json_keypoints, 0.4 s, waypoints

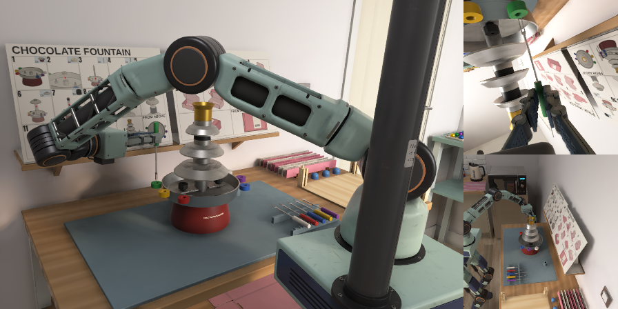R 559 267 1101, 50 -86 -12, 86 50 0, 11. Base. Camera -390 497 1358, 86 -42 -29, -42 -90 5
{"arm": {"points": [499.2, 369.8, 1116.0, 545.7, 259.1, 1101.2, 572.8, 274.9, 1101.2]}, "base": [0.0, 0.0, 0.000]}

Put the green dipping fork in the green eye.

{"arm": {"points": [499.1, 369.8, 1069.2, 550.5, 261.8, 1055.4, 567.8, 271.9, 1055.3]}}
